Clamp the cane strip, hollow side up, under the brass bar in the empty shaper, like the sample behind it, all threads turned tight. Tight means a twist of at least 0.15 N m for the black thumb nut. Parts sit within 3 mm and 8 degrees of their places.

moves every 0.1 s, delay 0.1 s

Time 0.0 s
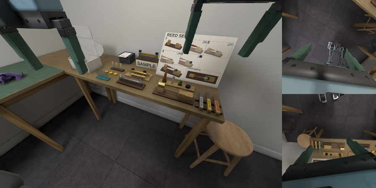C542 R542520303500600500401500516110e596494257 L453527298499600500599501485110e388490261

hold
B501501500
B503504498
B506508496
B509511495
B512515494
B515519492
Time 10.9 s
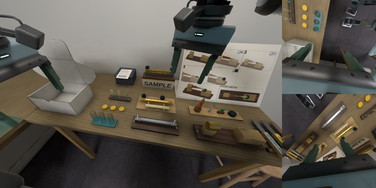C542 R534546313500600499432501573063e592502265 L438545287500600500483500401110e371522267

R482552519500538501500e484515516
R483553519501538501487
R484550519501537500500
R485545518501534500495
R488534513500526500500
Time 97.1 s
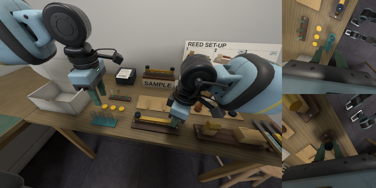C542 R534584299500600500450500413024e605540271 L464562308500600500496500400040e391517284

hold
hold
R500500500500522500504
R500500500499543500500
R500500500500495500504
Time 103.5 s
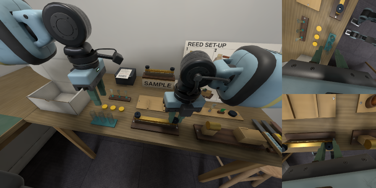C542 R534583299500600499600499492024e604532270 L464562308500600500496500400040e391517284

R496500500501528501500
R495500500500521501500
R495500500500514501500e499496500
R499500500500498500500
hold
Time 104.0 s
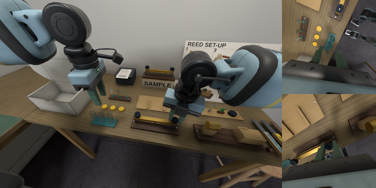C542 R534583299501600499590499457024e605531270 L464562308500600500496500400040e391517284

hold
hold
hold
R499500500500512500500
R499500500500524500500
R499500500500530500500
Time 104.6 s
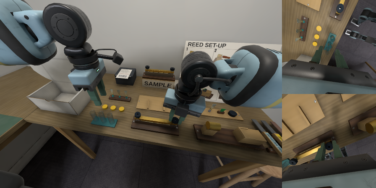C542 R534583299501600499588499452024e605531269 L464562308500600500496500400040e391517284

R499500500500532500500
R499500500500532500500
R498500501500532500500
R498500501500532500500
R498500501501530500500
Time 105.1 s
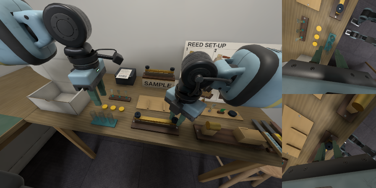C542 R535583299501600499549499413024e605529269 L464562308500600500496500400040e391517285

R498500501501519500504
R498500502500508500500
hold
hold
hold
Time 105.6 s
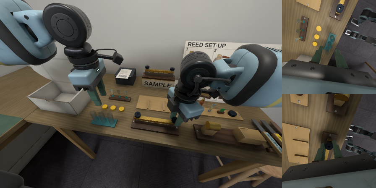C542 R534583299501600499528498404024e604529270 L464562308500600500496500400040e391517285

hold
R499500501501500501490
R499500501501502501500
R499500501500508501500
R499500501500515500500
R500500501501519500500
R500500501501518500500
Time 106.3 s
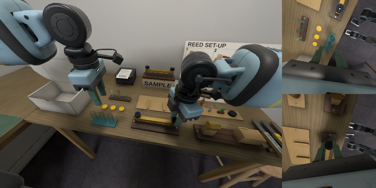C542 R534583299501600499514499401024e605529269 L464562308500600500496500400040e391517285

R500500501500512500500
R499500501500506500500
hold
hold
R500500501500501500517
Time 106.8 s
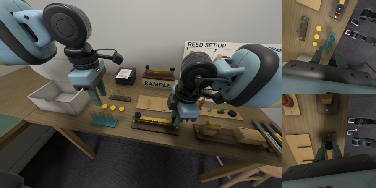C542 R534583299501600499501499400023e605528269 L464562308500600500496500400040e391517285

hold
hold
hold
R500499500
R500494500
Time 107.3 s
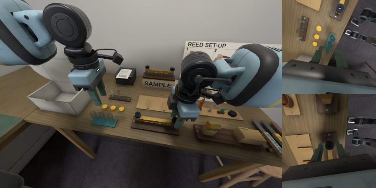C542 R535583299501600499500499400040e605528269 L464562308500600500496500400040e391517284

R500488500
R503481498500500500503
R509475496500500500508 L501500500500499500500
R522471490 L503501500500491500500
R533473484500500500508e527487475 L507503499500481500500
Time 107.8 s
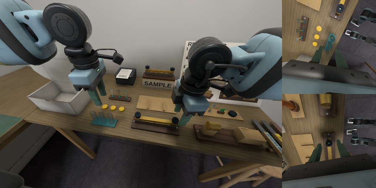C542 R539572297501600499500499400048e609524265 L465562308500600500501500400040e392517285

R543475479 L513505498500466500500
R548477477500500500507 L517506497499454500500e513490504
R547478478 L520507498499446500500e516487504
R543479480500500500503 L522507498499443500500e518488505
R533485484 L522509498499444500500e520488505
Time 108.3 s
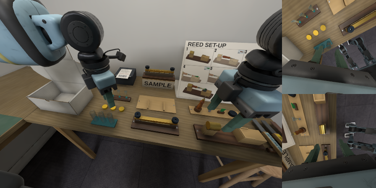C542 R562560286500600500500500400066e626521246 L474565307500600500575500434040e399512287

R522489489 L523509498500444500500
R512495495 L525510497500445500500
L527510497499443500500e527488505
R501500500 L528511497499443500500e529487504
L528510497499443500500e528488503
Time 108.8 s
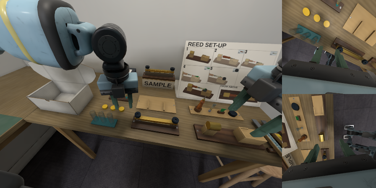C542 R569557283501600500500500400066e630521241 L487571306500600500595500531040e412506290

L525512497499446500500e524498506
L521514498500449500500e519512511
L514517498500457500500e513514510
L508518499500466500500e508509506
L503517500500476500500e505505503
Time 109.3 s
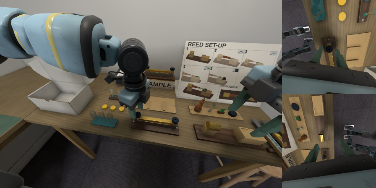C542 R569557283501600500500500400066e630521241 L497579305500600500540500592040e422509294

L501513500500485500500e502503502
L500507500500492500460e501501501
L500503500
hold
hold
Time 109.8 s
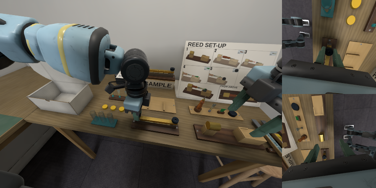C542 R569557283501600500500500400066e630521241 L497583305500600500526500597023e423510294

hold
hold
L500500500500521500500
L500500500500542499500e497509503
L500500500500550499500
L500500500501550499500
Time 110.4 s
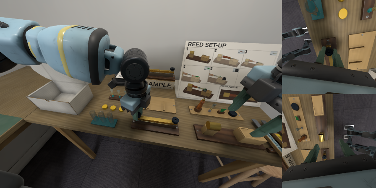C542 R569557283501600500500500400066e630521241 L497582305500600500568500573023e422512295

L500500500501550499500e497509503
L500500500501551499500
L500500500501552499500
L500500500501551499500e497510503
L500500500500551499500
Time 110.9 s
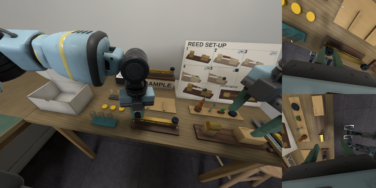C542 R569557283501600500500500400066e630521241 L497582305499600500599501489023e421518297

L500500500500551499500e497508502
L500500500500551499500
L500500500500550499500
L500500500500550499500e497509502
L500500500500549499500
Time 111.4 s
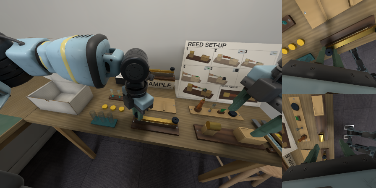C542 R569557283501600500500500400066e630521241 L497582305499600500551500414023e420523298

L500500500500543499500e498505501
L499500500500534499500
L499500500500524499500
L499500500500515500500
L499500500500511500500
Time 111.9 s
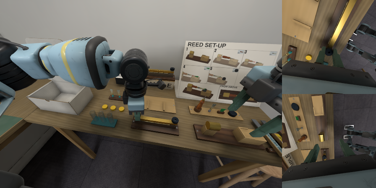C542 R569557283501600500500500400066e630521241 L497583305500600500498500400023e420525299

L500500500500510500500
L499500500500510500500
L499500500500510500500
L499500500500510500500e500497499
L499500500500511500500
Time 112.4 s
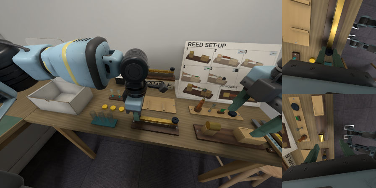C542 R569556283501600500500500400066e630521241 L497582305500600499479499402023e420525299

L499500500500511500500
L499500500501510500500
L499500500501510500500
L499500500500512500500
L499500500500519500500
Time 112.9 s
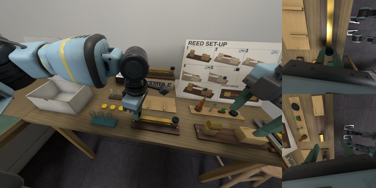C542 R569555282501600500500500400066e630521241 L497581304500600499460499408023e420525299

L499500500501525500500
L499500500501521499500
L499500500500515499500e498500500
L499500500500512500500
L499500500501511500500
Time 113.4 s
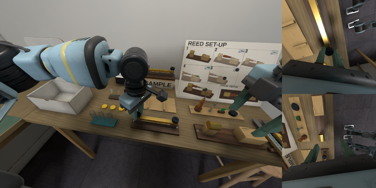C542 R569557283501600500500500400066e630521241 L497583305500600499433499426023e420527300

L499500500501510500500
L499500500500510500500
L499500500500511500500
L499500500500511500500
L500500500500498500500
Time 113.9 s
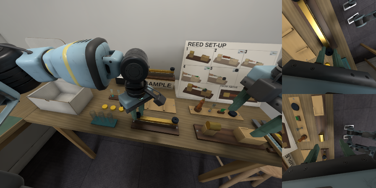C542 R569557283501600500500500400066e630521241 L497583305500600499420499440023e420528300

L500500500500494500500
hold
hold
hold
L500500500500509500500
L500500500500519500500
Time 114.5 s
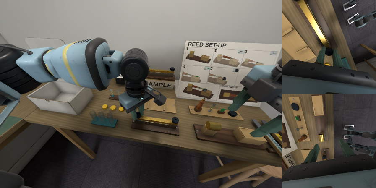C542 R569557283501600500500500400066e630521241 L497583305500600499421499439023e420529300

L500500500500524500500
L500500500500524500500e499500500
L500500500500525499500
L500500500500523499500
L500500500500515499500
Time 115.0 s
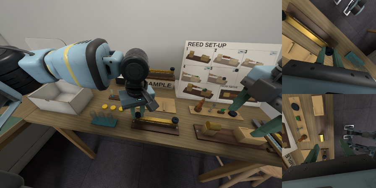C542 R569557283501600500500500400066e630521241 L497583305499600499403499477023e420530300

hold
hold
L500500500500501500517
hold
hold
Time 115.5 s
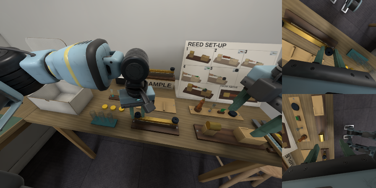C542 R569557283501600500500500400066e630521241 L497583305499600499402499482040e421530300

hold
L500499500
L500495500
L499489500
L496481500
L491474499500500499508
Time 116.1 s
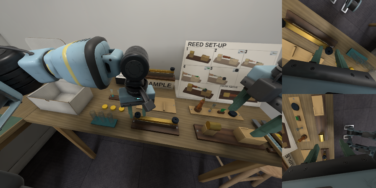C542 R569557283501600500500500400066e630521241 L497579305499600499402499482040e420528300

L478472498e479486492
L465473497500500500510e468486488
L454475496e458491484
L448476495500500500507e453495480
L448478495e454496477
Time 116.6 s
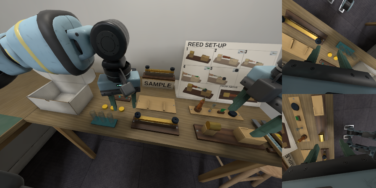C542 R569557283501600500500500400066e630521241 L480565303500600500402500482062e401523292

L452480495500500501503
L464485497
L477490498
L489495499
hold
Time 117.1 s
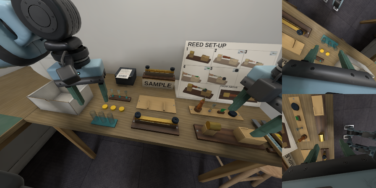C542 R569557283501600500500500400066e630521241 L461557301500600500402500482066e388523284

hold
hold
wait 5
L499500500
hold
hold
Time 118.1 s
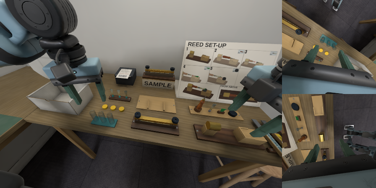C542 R569557283501600500500500400066e630521241 L460557301499600500402499482066e388523284

hold
hold
hold
hold
hold
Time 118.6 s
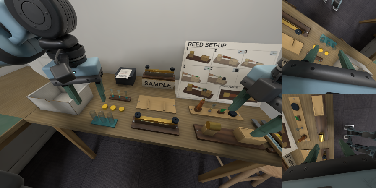C542 R569557283501600500500500400066e630521241 L460557301499600500402499482066e388523284

done
